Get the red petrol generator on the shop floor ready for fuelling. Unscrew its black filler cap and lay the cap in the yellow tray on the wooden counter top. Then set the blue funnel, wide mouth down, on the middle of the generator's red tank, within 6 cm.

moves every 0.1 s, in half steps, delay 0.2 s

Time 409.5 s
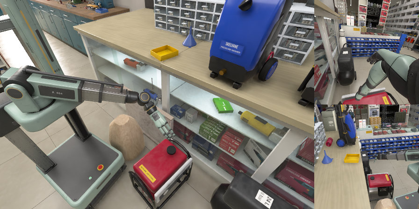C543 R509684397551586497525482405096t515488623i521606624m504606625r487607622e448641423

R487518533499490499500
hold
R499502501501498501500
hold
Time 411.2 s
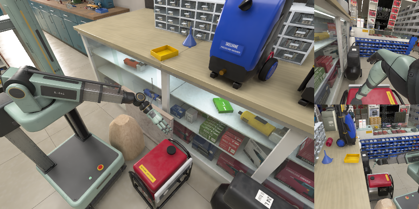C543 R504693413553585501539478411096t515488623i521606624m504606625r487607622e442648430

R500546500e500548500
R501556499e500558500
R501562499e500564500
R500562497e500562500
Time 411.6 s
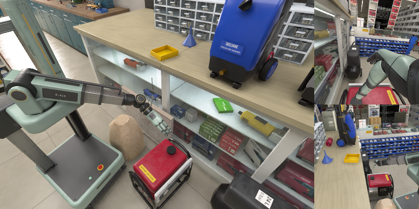C543 R504697413553585501539478411096t515488623i521606624m504606625r487607622e442653430

R499556499e500556500
R499552499e500552500
R500550500e500552500
R500552500e500554500
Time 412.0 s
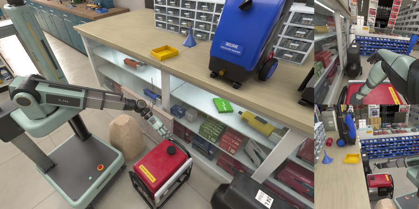C543 R504707413553585501539477411096t515488623i521606624m504606625r487607622e442663430

R501554499e500556500
R500546497e500548500
R500546497e500548500
R499548499e499552499
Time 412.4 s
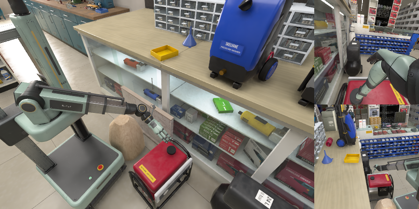C543 R504717413553585501539478411096t515488623i521606624m504606625r487607622e442672431

R500556500e500558500
R500554500e500556500
R500546500e500550500
R499532499e497536500
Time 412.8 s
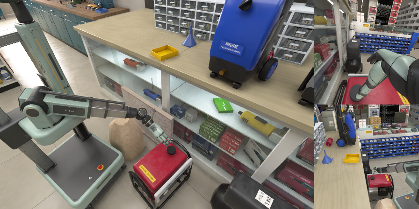C543 R504725413553585501539478410096t515488623i521606624m504606625r487607622e442681430

hold
hold
hold
hold
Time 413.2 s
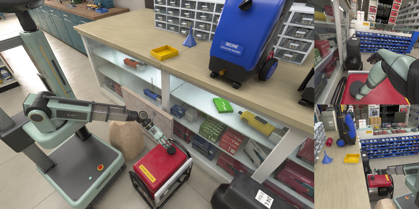C543 R504733413553585501539478411096t515488623i521606624m504606625r487607622e442688430

R504504499500500506500t500503501i500497501m500497500r500497500
R510508499499500511500t500507501i500493501m500493500r500493500
R517514498500500521500t500510501i500491501m500490500r500490500
R524522497500500530500t500506500m500495500r500495500
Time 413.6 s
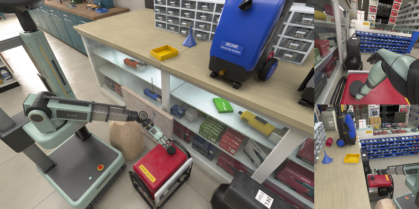C543 R504733413552586501539478411096t515489624i521604625m504605625r488605622e442688430

R530528497501500537500t500504500i500496500m500495500r500495500
R531536499499500541500t500504501m500498500
R531544499501500543500t500512501i500494501m500496500
R533554500501500543500t500501500i500499500m500499500
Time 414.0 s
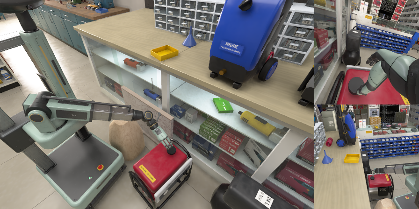C543 R508737413536593501542485411082t515498624i521595626m504596625r488596622e450687431

R534572499499500541500t500504500i500498500m500498500
R531586499499500538500t500494499i500502499m500501500
R524590497498500531500m500501500
R517582498499500520500i500502500
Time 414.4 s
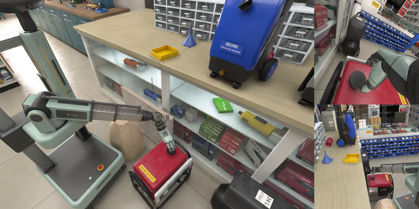C543 R513748413512599501544495411074t515504625i521592626m504594625r488595622e466689431

R509562498499500511500
R504544499
R501524499
R500510500m500499500
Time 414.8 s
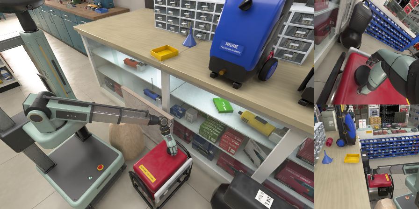C543 R515761413500600500545500411080t515499624i521594626m504595625r488595622e476700432

hold
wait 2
R500502497t500503500i500499500m500498500r500498500
R502504496t500506500i500496500m500495500r500495500
Rt500506500m500495500r500495500
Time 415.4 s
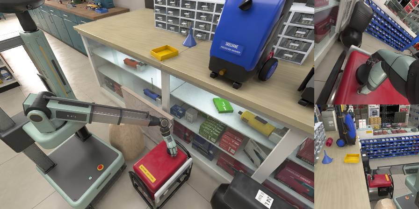C543 R515763413500600500545500411080t515499624i521594626m504594625r488595622e477703432

Rt500506500i500496500m500495500r500495500
Rt500505500i500496500m500495500r500495500
Rt500505500i500496500m500495500r500495500
Rt499500500i500496500m500495500r500495500
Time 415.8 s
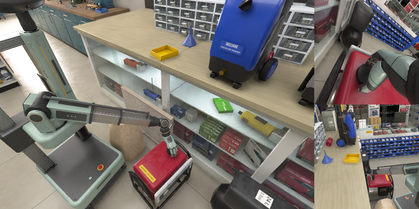C543 R515764412500600500545500411070t515505624i521591626m504589625r488590622e477703432

Rt500499500i500496500m500495500r500495500
Ri500496500m499500500r500495500
Rt501513500i500495500m500498500r500497500
Rt501526498i500490500m500494499r500499500
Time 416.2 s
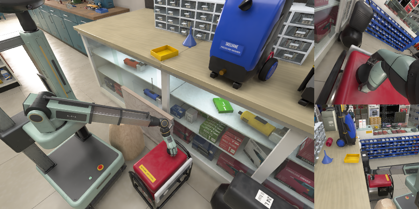C543 R515764412500600500545500411063t515506624i521586626m504584625r488583622e477703432

Rt502535494i500484498m501490498
Rt502532494i499483498
Rt502532494i499481498m500488498r500498500
hold
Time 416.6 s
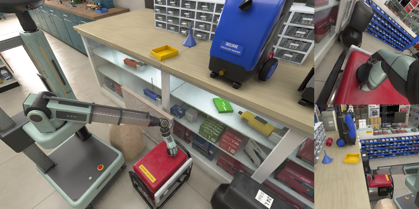C543 R515764413500600500545500411060t515510625i521585626m504584625r488580622e477703432

hold
R500498500501492499500r500496499
R500498500500484500500
R500498500500474500500
R500498500500468500500t500532493
R500498500500462500500
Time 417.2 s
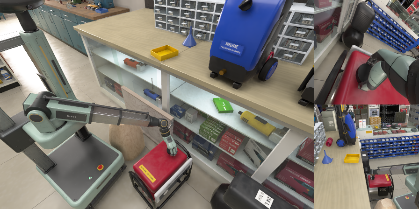C543 R515764413500600500548500412059t517510625i521585625m503583625r487578621e476703431

R500498500500456500500t495532493i500481498m502489498r501500500
R503498500501448499500t492531494r501502501
R503498500501440499500t488530494i500481498r502499500
R499498499501428499500t487530493i500484498m503488497r501495500
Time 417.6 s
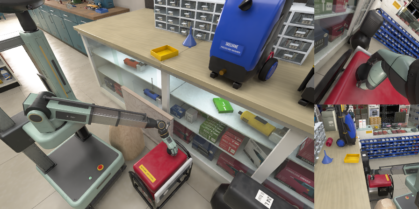C543 R515764413500600500564500423057t523512624i521584625m502583625r486578621e472703428

R497498500500418500500t484530493m504487497r500496499
R496498498500410500500t483530493r500499500
R496498498500406500500
R496498493500406500500t486531493r500496500
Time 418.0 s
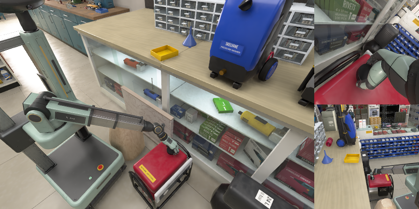C543 R515764413500600500587500451055t524513624i521582625m502583625r488578622e467703421

R498498491501406499500i499488499
R498498489501406499500
R499498490501402499500t502532493i498486498m500489498r500495499
R502498490501394499500
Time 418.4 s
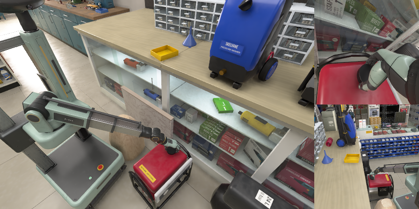C543 R514764414499600500600501503057t515511624i523580625m505584625r488580622e465702409

R502498490501390499500
R503498492501388499500t496531493
R503496492501388499500t493531494
R505496493501388499500
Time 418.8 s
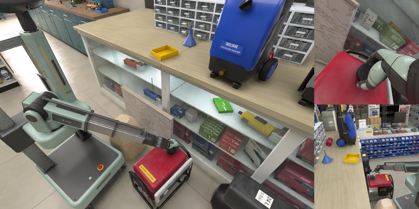C543 R513764413500600500576501565056t522512624i523581625m504584625r487579621e471703396

R505498493501388501500t491531493m501488498
R506498495501388501500
R507498493500388500500
R509498495500390500500t490531493
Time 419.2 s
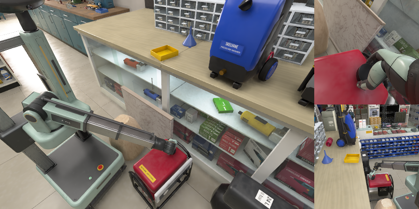C543 R513764413500600500522500598056t521512624i523581625m504584625r487579621e485704388

R509496498500398500500
R509496498501410501500
R510496499501430501500t489531493r501496500
R508498500501448501500
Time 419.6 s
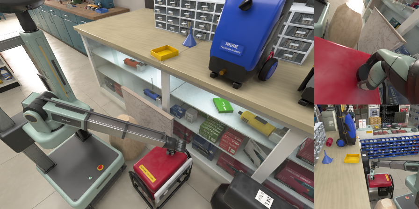C543 R513764412501600500461501592056t520512624i523581625m504584625r487579621e502704390

R508498503500470500500
hold
hold
Rt489530493m501487498
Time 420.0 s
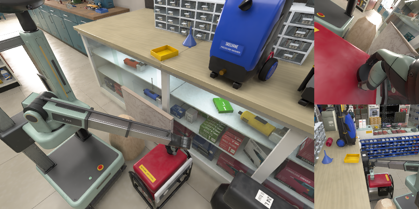C543 R513764411500600500437500578056t519512624i523582625m504585625r488580622e510705394

hold
R500498500500500500500
hold
hold
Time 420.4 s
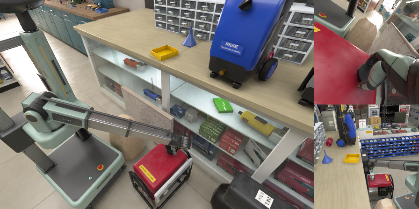C543 R513764411500600500436500577056t518512624i523581625m504585625r488580622e510705394

hold
hold
R500498500
Rt495531493i498486498m501487498r500495499
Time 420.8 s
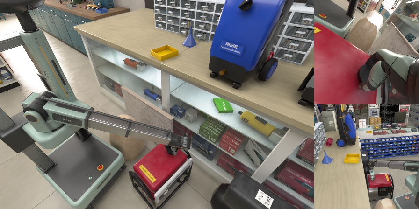C543 R513764411500600500436500577056t514512624i523581625m504585625r488581622e510704394

hold
hold
R500498500t498531494
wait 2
Rt499531494
hold
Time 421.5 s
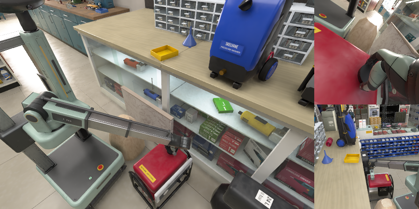C543 R512764410500600500436500577056t512511624i523580625m504585625r487582622e510704394

R504498502t500518498i499493499m501493499r500497500
R508498506t500502500i500499500m500499500r500499500
R512498511501502499500t500499500i500501500m500501500r500501500
R511498509501504499500
R508498506501510499500t498500500i499500500m500501500r500502500
R504498502500520500500t498500500i499499500m500502500
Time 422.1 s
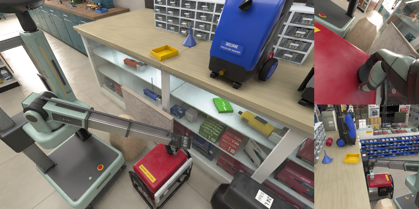C543 R513764411500600500436500577061t515509624i524583625m504586625r487582622e510705394

R501498501500534500500t498497500i499502500m500505500r500505500
R500498500500556500500t499493500i498506500m500507500r500507500
R500498500500580500500t500490500i497509500m500509500r500509500
R499496501500602500500t502495500i497508500m500505500
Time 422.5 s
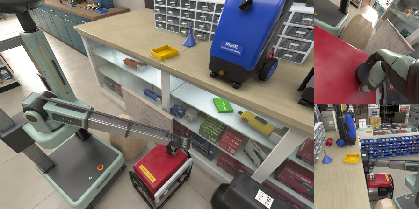C543 R514764412500600500444500583065t513507624i524586625m504589625r487585622e509704393

R499496501500618500500i499503500
R499494501501626499500i500499500m500499500
R499494501501628499500t501501500m500498500
R499496501501628499500m500497500
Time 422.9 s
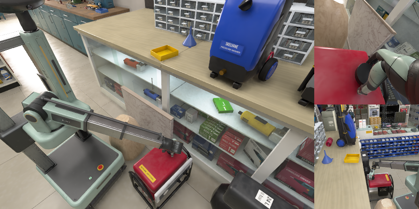C543 R514764412499600499503501600081t515500624i521595625m504596626r487594622e497704388

R500496503500628497500
R501496501499628499500
R501496501500622497500
R501496501500612497500
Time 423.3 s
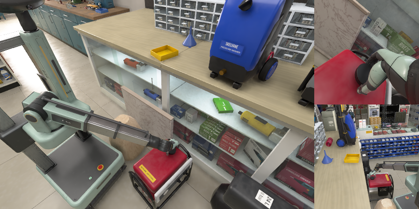C543 R514764413499600500563501577078t515500624i521593625m504593626r487594622e477703391

R501494501500600497500
R503494503499594499500
R503496503499592499500
R504496502499592499500
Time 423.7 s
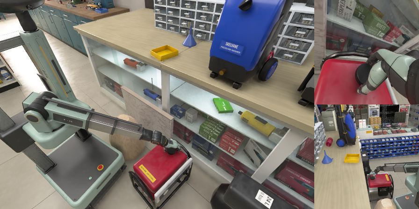C543 R514763413499600501599501514078t515500624i521593625m504593626r487594622e466702404

R504496499497602497500
R503494497497612497500
R504494496496612498500
R504494496496600498500
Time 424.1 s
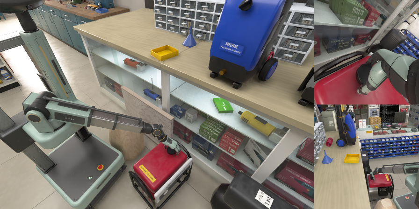C543 R515763413499600502591502459078t515500624i521593625m504593626r487594622e465701416

R504496496497580500500
R501496499497560500500
R500496497499538501500
hold
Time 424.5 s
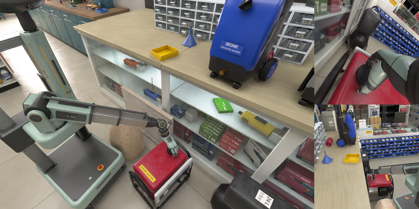C543 R515763413501600501559500419078t515500624i521593625m504593626r487594622e473702429

R499498499
R500498500500502500500
hold
hold
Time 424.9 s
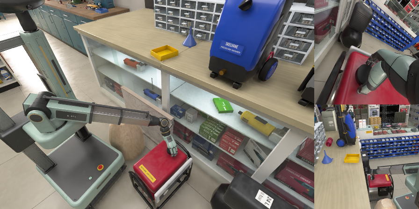C543 R515763413500600500545500411078t515500624i521593625m504593626r487594622e477702431

hold
R499500499500498500500t500503500i500498500m500497500r500497500
R499500499500496500500t500505500i500495500m500495500r500495500
Rm500495500
R501498499500494500500t500505500i500495500m500495500r500495500
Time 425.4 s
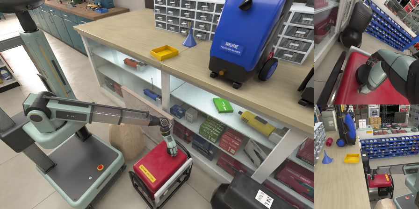C543 R515763413500600500544500410077t515501624i521593625m504592626r487593622e477702432

R500498500500494500500t500504500i500495500m500495500r500495500
R500498500500492500500t500504500i500495500m500495500r500495500
R499498499500486500500t500499500i500500499m500495500r500495500
R499498499500476500500t500505500i500497500m500499499r500496500
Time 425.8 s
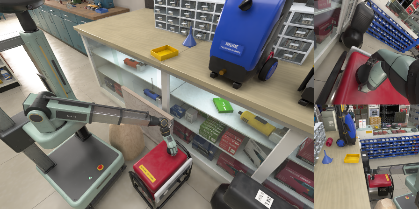C543 R515763413500600500548500412064t515507624i521586625m504585626r487586622e476702431

R499498501500458500500t500514499i500492500m500497499
R499498501500438500500t500524498i500487500m500495499
R497498500500418500500t499523497m500494499
R497498500501402499500t499524497i499486499m501490499r500498500
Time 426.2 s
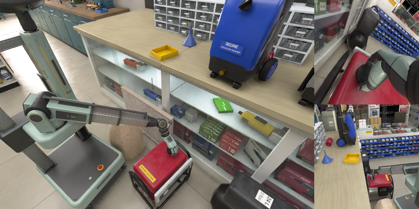C543 R515763413500600500558500419061t516508624i521585625m504584625r487581622e473702429

R497498500503398500500r500496500
R499496499503400500500
R497496497500404500500t498523497i499486499
R497496497501406499500
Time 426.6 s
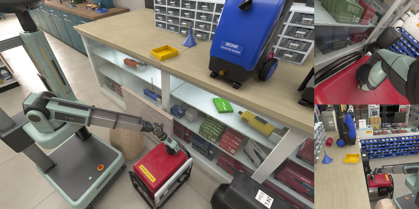C543 R515763413500600500591500458059t517510624i521584625m504584625r487581622e466701419

R499498496501406499500
R499498496503400500500
R499496496501394499500t497524497r501496499
R500496497503388500500
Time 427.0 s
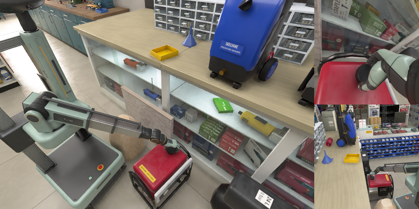C543 R514763413500600499598500519059t517510624i521584625m504584625r487580622e465701407

R502496496503386500500
R502496496501386501500t496524497r501497500
R502496496501386501500
R503494495501386501500
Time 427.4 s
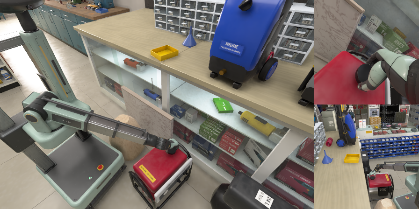C543 R514762413500600500567500574059t517509625i521583625m504583625r487579621e473702394

R503494495501384501500t495525496m501492499
R503494495500384500500
R504494496500388500500
R504492496499398501500
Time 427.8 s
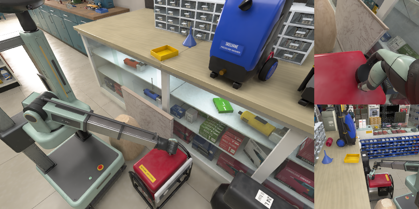C543 R513762412501600500515500599059t517509625i521583625m504583625r488579622e489702388

R506492497500410503500
R506492497500428503500
R504492499499446501500t494524496
R506492500500468500500
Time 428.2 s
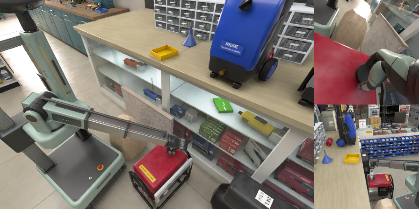C543 R513762412501600500451500587059t517510625i522584626m504584626r488580622e505703391

hold
hold
hold
R503494500
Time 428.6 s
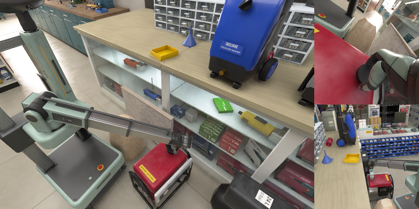C543 R514762412500600501435500576059t514510624i522584626m504584626r488581622e511703394

R503486500t498522497i499487499
R503472500t498521498i499488499
R501454501499500499500t498520498m500492499r500497499
R501434501500500494500t498519498i499489499
R497408500501502489500t500520498
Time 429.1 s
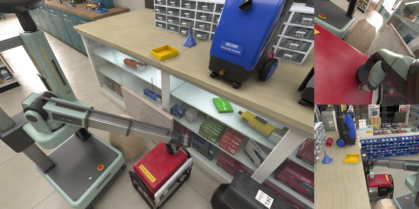C543 R514760412500600501435500576059t514510624i522583626m505584626r488581622e511701394

R496384501501504480500t501519498i499490499
R493366504501508475500
R491360505502510469500t502519498
R490358507505512466500i498491499m501493499
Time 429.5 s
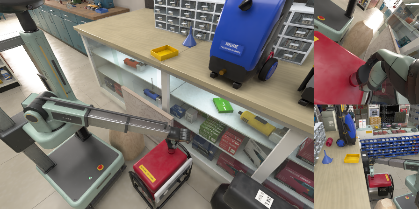C543 R514744412508600501436505577059t513509624i522583626m504584626r487581622e507688395

R490358509505512463500
R488358511508514464500
R488358514509516465500
R486358515512520468500
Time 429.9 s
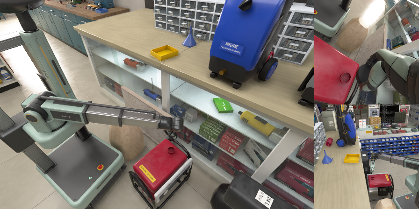C543 R513720414528596501444515581059t514510624i521583625m504584626r487581621e495665394

R486360518514520471500
R485360519515522475500
R486362520518522478500
R486362523518524481500
